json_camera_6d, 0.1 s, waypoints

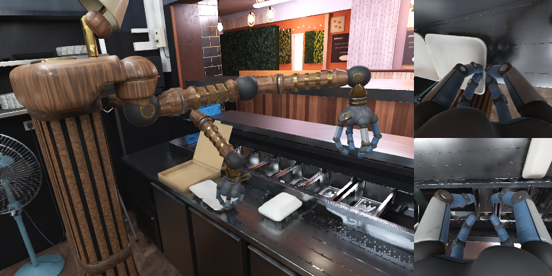R 586 46 1020, 14 95 27, 13 -29 95, 60, tips 0 -40 179, 39 0 179, 0 40 179, -40 0 179. L 107 342 1320, -6 84 54, 97 17 -16, 5, tips 0 11 179, 12 -2 179, 1 -13 178, -11 0 179. Camera 791, -9 -94 -32
{"right": {"position": [0.586, 0.046, 1.020], "rotation": [-0.982, 0.099, 0.162, 0.127, -0.292, 0.948], "gripper": 0.060, "thumb": [0.000, -0.040, 0.179], "index": [0.039, 0.000, 0.179], "middle": [0.000, 0.040, 0.179], "ring": [-0.040, 0.000, 0.179]}, "left": {"position": [0.107, 0.342, 1.320], "rotation": [0.221, -0.512, 0.830, 0.974, 0.167, -0.156], "gripper": 0.005, "thumb": [0.000, 0.011, 0.179], "index": [0.012, -0.002, 0.179], "middle": [0.001, -0.013, 0.178], "ring": [-0.011, 0.000, 0.179]}}

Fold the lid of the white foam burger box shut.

{"right": {"position": [0.586, 0.046, 1.020], "rotation": [-0.981, 0.103, 0.163, 0.128, -0.286, 0.950], "gripper": 0.060, "thumb": [0.000, -0.039, 0.179], "index": [0.040, 0.000, 0.179], "middle": [0.000, 0.040, 0.179], "ring": [-0.040, 0.000, 0.179]}, "left": {"position": [0.104, 0.317, 1.315], "rotation": [0.212, -0.510, 0.834, 0.976, 0.162, -0.148], "gripper": 0.000, "thumb": [0.000, 0.001, 0.173], "index": [-0.004, 0.001, 0.170], "middle": [0.000, -0.001, 0.170], "ring": [0.005, 0.000, 0.169]}}
